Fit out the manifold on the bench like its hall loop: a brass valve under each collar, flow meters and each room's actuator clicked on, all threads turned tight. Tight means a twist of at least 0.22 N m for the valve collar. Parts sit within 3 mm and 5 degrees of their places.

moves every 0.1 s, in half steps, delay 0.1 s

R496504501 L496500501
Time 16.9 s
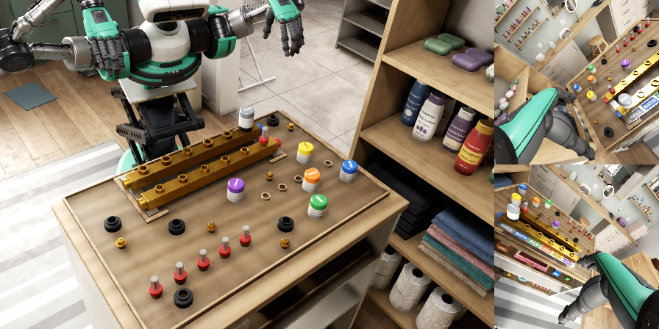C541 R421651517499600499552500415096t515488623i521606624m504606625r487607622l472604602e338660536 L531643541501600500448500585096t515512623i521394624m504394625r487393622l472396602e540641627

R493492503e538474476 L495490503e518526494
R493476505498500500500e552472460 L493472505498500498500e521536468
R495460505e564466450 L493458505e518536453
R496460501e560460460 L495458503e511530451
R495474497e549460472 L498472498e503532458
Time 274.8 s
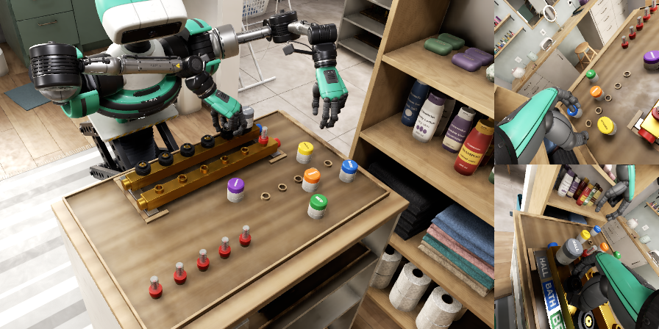C541 R498695506500600500599500485034t515523624i524571625m506573624r490541564l479539558e405628461 L562675497500600500470500595048t515484624i524422625m506422625r490460566l479461559e542657599

Ri499490498m500494498r500500497
Rt502515497i498489498r500500497l501501498
Rm500494499l500500498
Rr500500497l500500498
hold
R500506500500508502500t502517496i499490498r500501497l500501498
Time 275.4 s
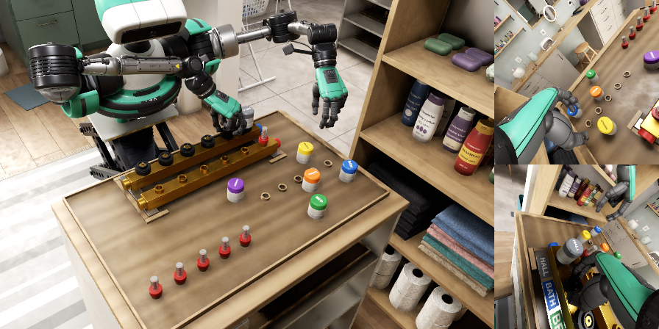C541 R498695506500600500599500486033t515523624i524571625m506572625r490541560l479540554e405628460 L562675498500600500470500595048t515484624i524422625m506422625r490460566l479461559e542657599

R500506502500532502500
R500504502500560500500
R500506502500584500500r500501498l500501498e548478545
R502506502500596500500e564496543
R502506500500602500500
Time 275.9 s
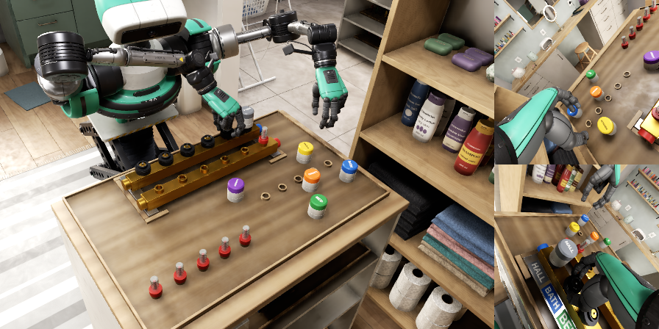C541 R498695506500600500588500453032t514524624i524571625m506572625r490542557l478541552e410624467 L562675498500600500470500595048t515484624i524422625m506422625r490460566l479461559e542657599

R502506500500604500500e574506553
R502504500500604502500e579528542
R500506500500600502500e581556524
R500506500500588502500
R500506500500570500500t502510498i499493499m500496499r500501500
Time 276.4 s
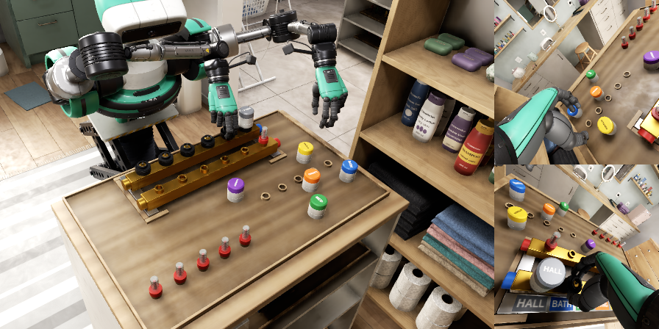C541 R499695506500600500521500402032t514524624i524571625m506572625r490542556l478542551e429629476 L562675498500600500470500595048t515484624i524422625m506422625r490460566l479461559e542657599

R498506502500542500500t500503500i500498500m500499500r500501500
R498506502500518500500t500499500i500501500m500501500r500499500
Rt500499500i500501500m500502500r500499500
Rt500498500i499502500m500502500
Rt500498500i500502500m500503500
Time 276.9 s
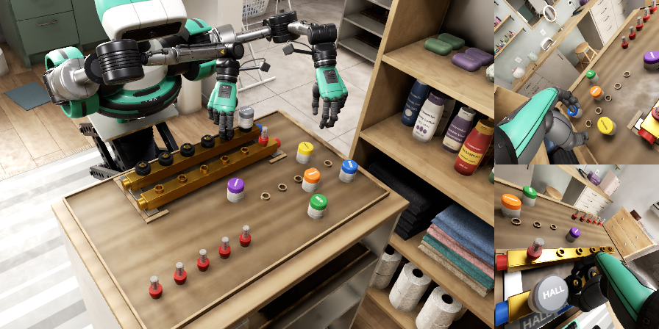C541 R499695506500600500488500401036t514522624i525573626m506574625r490542556l478542551e435633480 L562675497500600500470500595048t515484624i524422625m506422625r490460566l479461559e542657599

Rt501494500i500506500m500504500r500499502l500499501
Ri499505500m500502500r500499504l501497503
Ri499503500m500501500l501498505
R500502500500494500500r500499506
R500500500500470500500l500500502
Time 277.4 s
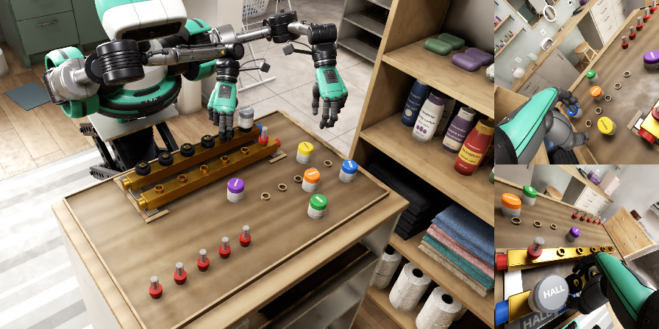C541 R499696506500600500488500401047t514516624i524578626m506578625r490541560l479539555e435633480 L562675497500600500470500595048t515484624i524422625m506422625r490460566l479461559e542657599

R498500500500442500500r500500504l500501503
R496502501500418500500r500500502
R496502501500406500500r500500502l500500502e443496441
R498502500500400500500l500500501
R498500500500398500500
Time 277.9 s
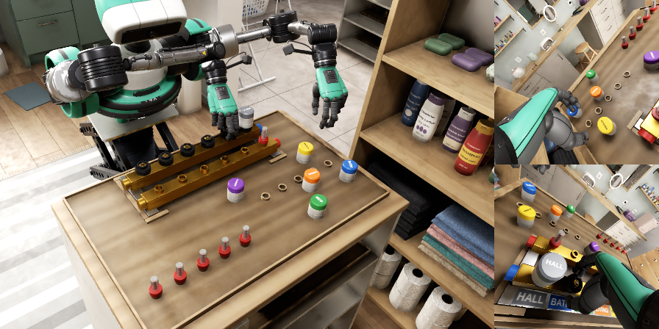C541 R498695506500600500546501411047t515516624i524578626m506578625r490540565l478540558e427633471 L562675497500600500470500595048t515484624i524422625m506422625r490460566l479461559e542657599

R496502499500398500500l500500501e431528432
R497502497500400500500t500503500i500496499m500497500l501499501
R498502498500410500500t500509500i500490499m500491500
R498502498500428498500t500512500i500488500m500488500
R498502500500458498500t501503500i500499500m500499500e474518480
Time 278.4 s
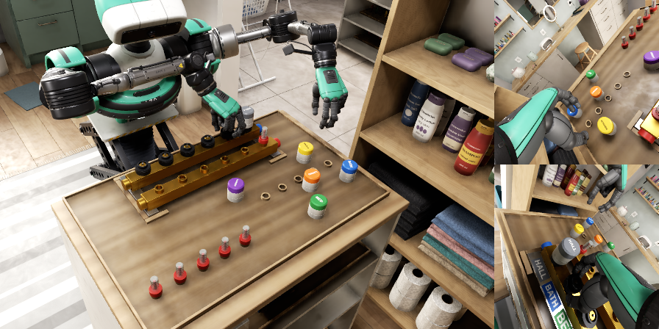C541 R498695506499600500597500475037t515521624i524573625m506573625r490540566l479539559e411640455 L562675497500600500470500595048t515484624i524422625m506422625r490460566l479461559e542657599

R498504502500488500500t501506498i499498499m500499498r500501498l500500498
R499504504500526500500t501513496i499495498m500496497r500500497
R501502504502558500500m500494498l501500497
R502502502502582500500t501514497i499491498m500491498r500500497e546452551
R502502502500594500500r500500497l501501497
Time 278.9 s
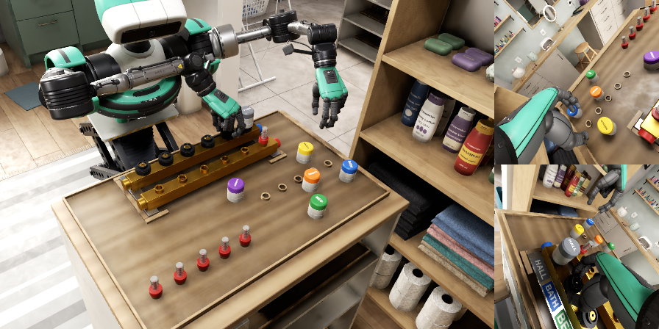C541 R498695506500600500593500463033t514525623i524572625m506573625r491540563l479539557e411641455 L562675497500600500470500595048t515484624i524422625m506422625r490460566l479461559e542657599

R502502502500602500500
R502500502500602500500i499492499r499500497l500500498e566468574
R502500500500602502500l500500498
R500502500500600502500r500501497l500500498
R500502502500590502500e550498560
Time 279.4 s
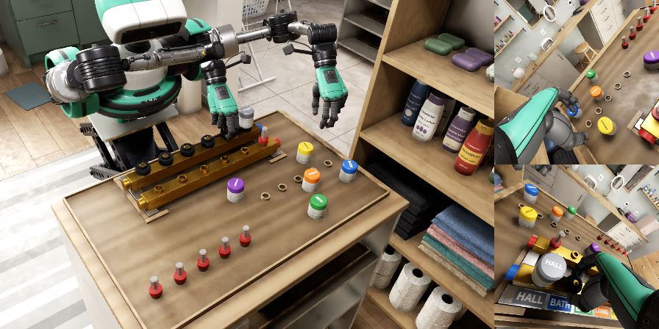C541 R499695506500600500532500405033t514524624i524571625m506572625r490540559l479540553e427632470 L562675497500600500470500595048t515484624i524422625m506422625r490460566l479461559e542657599

R500502502500572500500t502508499i499496499m500495499
R500502502500544500500t500502500i500499500m500498500r500500501
R500502502500512500500t500499500i500501500m500501500r499499501l500500501
R500502502500474500500t500499500i500501500
R498502502500442500500t500498500i500501500m500501500
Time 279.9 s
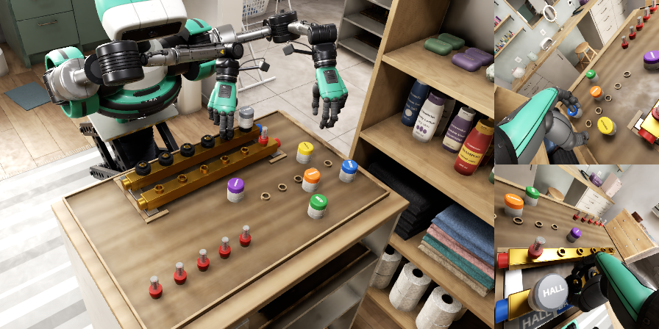C541 R499695506500600500492500400036t514523624i524573625m506574625r490540558l479540553e435633480 L562675497500600500470500595048t515484624i524422625m506422625r490460566l479461559e542657599

R498502500500418500500t500497500i500502500m500502500e451490451
R498502500500406500500t500495500i500504500m500504500r500500502l500500501
R498502500500400500500t501495500m500505500l500500502
R496502499500398500500m500502500r500501504e429516429
R496502499500398500500r500500504l500500502
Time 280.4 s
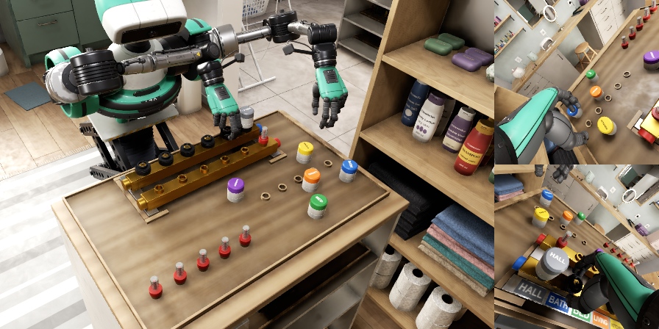C541 R498695506499600500562501422045t515518624i524577625m506579625r490540560l478540555e424633467 L562675498500600500470500595048t515484624i524422625m506422625r490460566l479461559e542657599

R496502499500402500500t500504500i500496500m500496500r500500505l501499505
R498502498500412498500t500510500i500491500m500491500e442542445
R498502498500430498500t500511500i500488500m500488500
R498502498500458500500t500502500i499499500m500499500
R498504502500488500500t500506499i499498499m500498498r500501498l500501498
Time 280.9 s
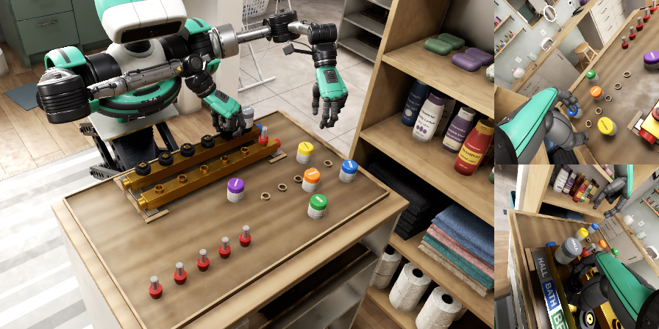C541 R498695506500600500599500484034t515523625i525571626m506573626r490540566l479539560e409642453 L562675497500600500470500595048t515484624i524422625m506422625r490460566l479461559e542657599

R500504502500526500500t501512497i498495498m500495497r500500497l501500497
R500504502502558500500t501513496i499493498m500493497r500500497l501500497
R502502502502582500500t501515496i499490498m500490497r500500497l501501497e546450551
R502502502500594500500r500500497l501500497
R502500502498600500500m500491498r500500497l500500498
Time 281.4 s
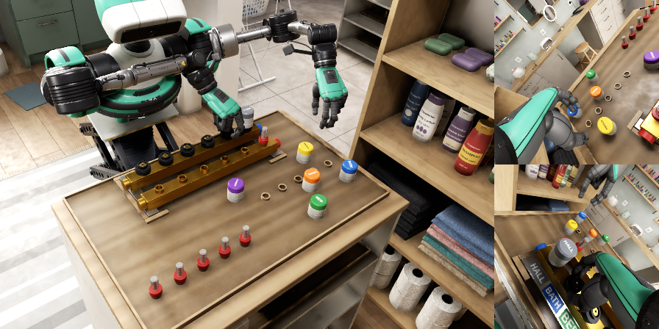C541 R498696506500600501586500448032t514525624i524572625m506573625r490540562l479540556e414639457 L562675497500600500470500595048t515484624i524422625m506422625r490460566l479461559e542657599

R502502502500602500500r500500497l500500498e564468573
R502502500500602500500
R500500500500600502500t503515497r500501497l500501498
R500500500500590502500
R500502500500572500500t502511498i499494499m500494499r500500499e537500547
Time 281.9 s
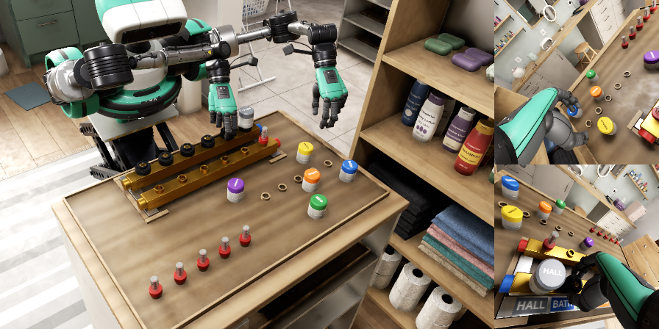C541 R499695506500600500516500401032t514524624i524571625m506572625r490541558l479540552e430633474 L563675497500600500470500595048t515484624i524422625m506422625r490460566l479461559e542657599

R500502500500542500500t500503500i500498500m500498500r500500501l500500501
R500502502500518500500t499500500i500501500m500501500r500499502
Rt500499500i500501500m500501500l500499501
Rt500498499i500502499m500502499
R498502500t500497500i500502500m500502500
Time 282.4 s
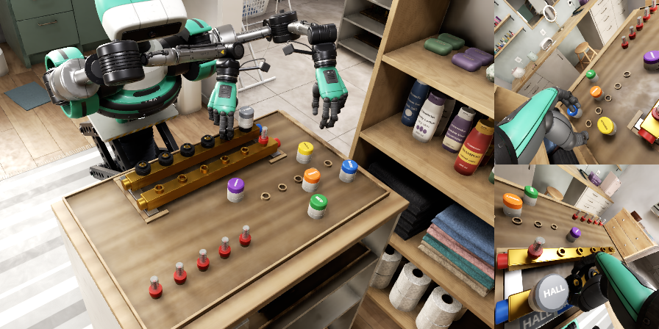C541 R499696506500600500489500401036t514523624i525573625m506575626r490540559l478540553e435633480 L562675497500600500470500595048t515484624i524422625m506422625r490460566l479461559e542657599

Rt500494500i499505500m500505500r500500501l501500501
Rt501495500m500503500r500500502l501500502
Rt501496500m500501500
R500502500500482500500r500501504l500500503
R500502502500456500500l500500503
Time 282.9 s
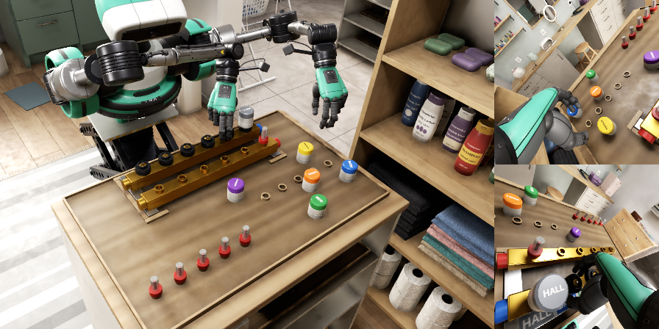C541 R499696506500600500490500400046t514517624i524578625m506578625r490540561l479539555e435633480 L562675497500600500470500595048t515484624i524422625m506422625r490460566l479461559e542657599

R498500502500430500500r499501503l500500503
R496500499500412500500r500500502e446492445
R496502499500402500500r500500502l500500502
R498502500500398500500
R498502500500398500500e429522429
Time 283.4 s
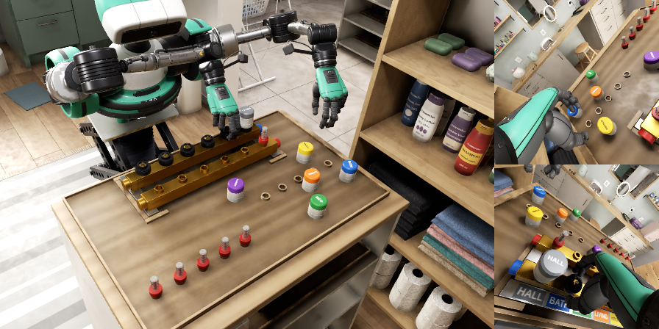C541 R498695506499600500555501417047t515516624i524578625m506578625r490540565l478539559e426633469 L562675497500600500470500595048t515484624i524422625m506422625r490460566l479461559e542657599

R498502498500400500500m500499500
R496502499500408498500t500506500i500494500m500494500
R497502497500418498500t500511500i500488500m500488500
R498502498500442498500t500511500i500488500e464528470
R500504500500470500500t501500500i500501500m500500499
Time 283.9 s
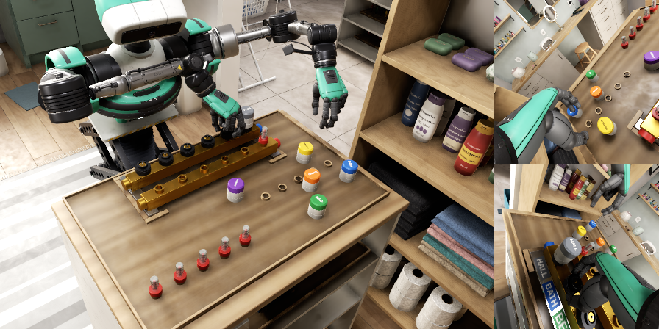C541 R498695506500600500598500481034t515523624i524572626m506572626r490541566l478539560e410642453 L562675497500600500470500595048t515484624i524422625m506422625r490460566l479461559e542657599

R497504503500508500500t501505499i499500499m500499498r500500498l501500498
R497504503502544502500t501512497i499497498m500496497r500500497
R501502504502572500500t501513497i499494499m500494498l501500497
R503502503500590500500t502514496i499490498m500489497r500500497e555448559
R502500502500600500500t502514497r500500497l500500498
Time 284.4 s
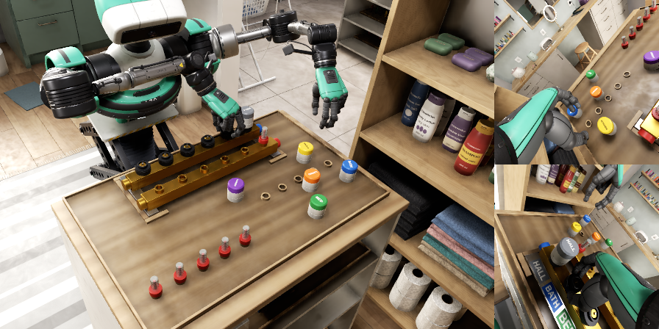C541 R498695506500600501590500456033t514524624i524573625m506573625r490541563l479539557e412640455 L562675497500600500470500595048t515484624i524422625m506422625r490460566l479461559e542657599

R502500502500604500500l500500498
R502500502500604500500t503515497r500500497l500500498e565472576
R502500502500604500500l500501498
R502500502500596502500
R502500502500584502500m499492498r500500498l500500498
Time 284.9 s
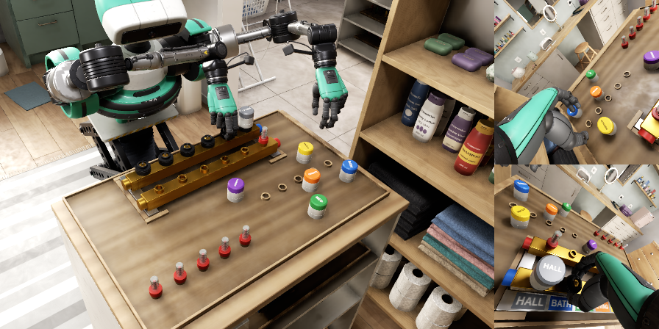C541 R498696506500600501524501403033t514524624i524572625m507572625r490540559l479540554e428633472 L562675497500600500470500595048t515484624i524422625m506422625r490460566l479461559e542657599

R502502502498560500500t501507498i499496499m500496499r500500499l500500499e530500539
R500502502498532500500t500499500i499500500m501500500r500500501l500500501
R500500502500494500500i500501500m501501500
R500502502500458500500t500498500i500502500m500501500
R498502502500430500500t500498500i500502500m500501500
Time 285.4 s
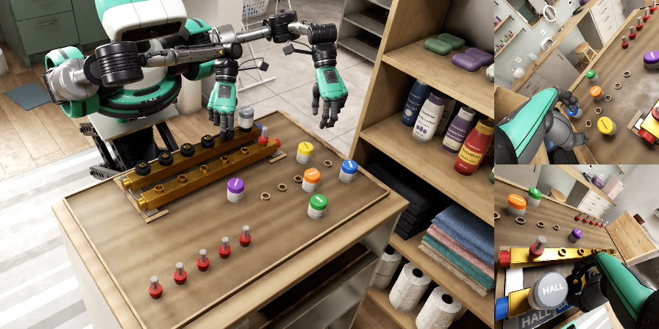C541 R499695506500600500497500400036t514522624i524574625m507574625r491540559l478540554e435633479 L563675498500600500470500595048t515484624i524422625m506422625r490460566l479461559e542657599

R498502502500412500500t500496500i500503500m500502500e447490450
R498500500500402500500t501495500i500504500m500504499r500500502l500500502
R498500500498400500500t501495500i500502500m499504499r500499503l500500503
R496502499500400500500m499502500e431524430
R496504499500400500500t501501500r499500505l501499504
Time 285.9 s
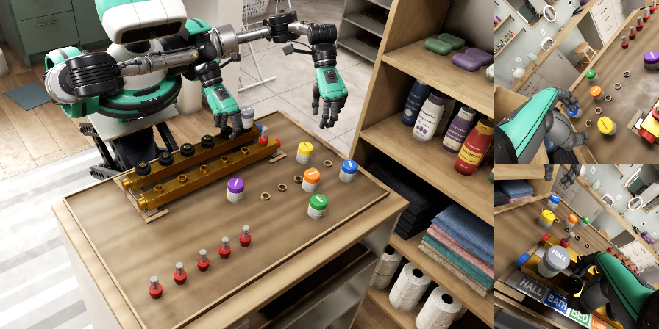C541 R498695506500600500569500427046t514517624i524578625m506578625r491540562l478540556e422634466 L562675498500600500470500595048t515484624i524422625m506422625r490460566l479461559e542657599

R497502497500406500500t501507500i500495500m500494500
R498502498500418500500t501512500i500489500m500488500r500501503e449540452
R498502498500442500500i500489500m500488500
R500504500500472500500t500500499i500501500m500501500
R498504502500508500500t500506498i499499499m500499498r500500497l500500498
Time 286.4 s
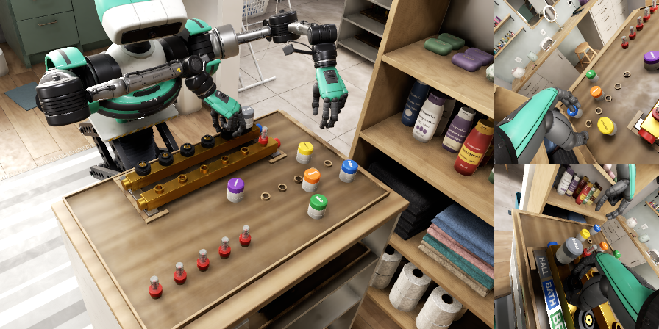C541 R498695506500600500599500487033t516523625i524571626m506572626r490540566l479539560e409643452 L563675497500600500470500595048t515484624i524422625m506422625r490460566l479461559e542657599

R498504502502542500500t500513496i499496498m500496497
R500502502502570500500t500514497i499494499m500494498r500500497l501500497e536456541
R502502502500590500500t501514497i499491498m500491497r500500497
R502502502500600500500m500491498r500500497l501501497
R502502502500602500500r500500497e566464572
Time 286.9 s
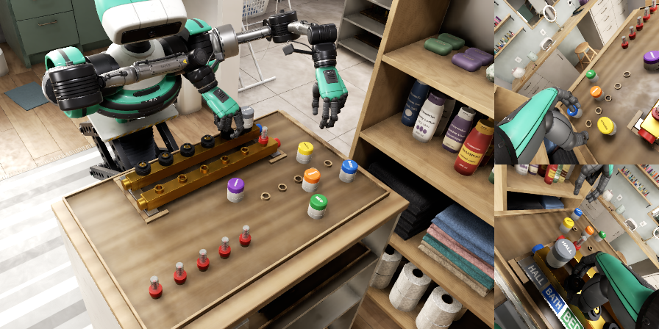C541 R498696506500600500581500441032t515525623i524572625m506574625r490540562l479539556e415637458 L562675497500600500470500595048t515484624i524422625m506422625r490460566l479461559e542657599

R502500500500602500500r500500497l500500498
R502500500500602500500r500500497l500500498
R500502500500594500500e555494565
R500502500500582500500i499493499l500500498
R500500500500558500500t501506499i499497500m500496499l500500499
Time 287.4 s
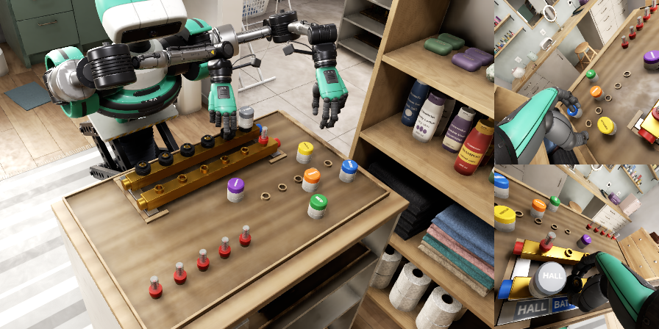C541 R499696506500600500509500400032t515525624i524571625m506573625r491540558l479540553e431633475 L563675497500600500470500595048t515484624i524422625m506422625r490460566l479461559e542657599

R500502500500530500500t500499500i499500500m500501500r500500501l500500501
Ri500501500
Rt500499500i500502500m500502500
Rt500498500i500502500m500502500
Rt500497500i500503500m500503500
Rt500496500i500503500
